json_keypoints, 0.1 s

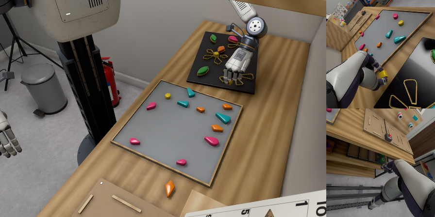R 190 -370 85, 0 0 -100, 100 0 0, 96, tips 15 -12 123, 21 106 124, 4 106 125, -13 107 122, -28 104 102. L 412 431 69, 0 0 -100, -20 98 0, 8, tips 15 -30 124, 15 -61 126, 6 -45 63, -10 -43 56, -22 -42 51. Base. Camera 876 -247 724, -56 40 -73, 60 80 -2
{"right": {"points": [189.9, -369.9, 205.1, 132.0, -369.8, 85.1, 248.0, -369.8, 85.2], "thumb": [14.9, -12.0, 123.1], "index": [21.1, 105.7, 124.2], "middle": [3.9, 106.3, 125.3], "ring": [-12.5, 106.7, 121.6], "little": [-28.1, 104.4, 102.2]}, "left": {"points": [411.6, 430.6, 189.2, 409.3, 444.5, 69.2, 414.8, 417.0, 69.2], "thumb": [15.3, -29.9, 124.3], "index": [15.3, -61.4, 125.6], "middle": [6.3, -44.6, 63.2], "ring": [-10.0, -43.2, 55.6], "little": [-22.0, -42.1, 50.8]}, "base": [0.0, 0.0, 0.000]}

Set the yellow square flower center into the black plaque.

{"right": {"points": [190.0, -369.8, 205.1, 132.0, -369.8, 85.1, 248.0, -369.8, 85.2]}, "left": {"points": [391.2, 482.0, 185.2, 390.4, 492.8, 65.3, 391.3, 472.8, 65.1], "thumb": [16.2, -38.2, 122.2], "index": [17.2, -52.9, 123.3], "middle": [6.2, -44.7, 63.2], "ring": [-10.2, -43.5, 55.4], "little": [-21.6, -42.1, 50.8]}, "base": [-0.1, 0.2, 0.000]}
